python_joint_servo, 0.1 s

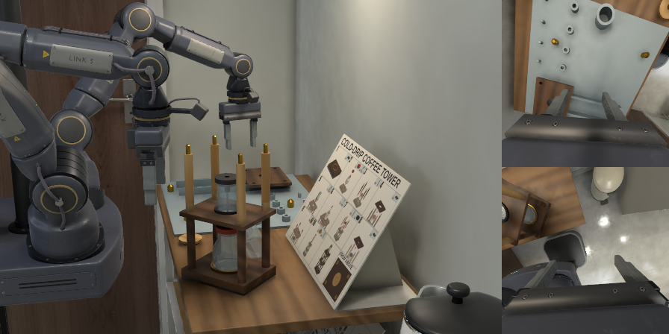R joints -2 -22 -10 119 -24 80 7, 242 -334 293, 0 0 -100, -20 -98 0, 110. L joints 11 33 -6 76 -15 66 -90, 527 373 179, 1 -4 -100, -98 -19 -1, 64. Torso joints 506. Base. Camera 172 -1631 712, 18 94 -28, 98 -19 -1
right.servo_j([-0.026, -0.384, -0.178, 2.085, -0.416, 1.399, 0.127])
right.gripper.move(0.110)
left.servo_j([0.196, 0.580, -0.111, 1.328, -0.253, 1.145, -1.575])
left.gripper.move(0.064)
torso.move(0.506)
base.move(0.000, 0.000, 0.000)

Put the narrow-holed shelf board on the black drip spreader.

right.servo_j([-0.026, -0.384, -0.177, 2.085, -0.417, 1.400, 0.128])
left.servo_j([0.288, 0.695, -0.098, 1.172, -0.257, 1.158, -1.723])
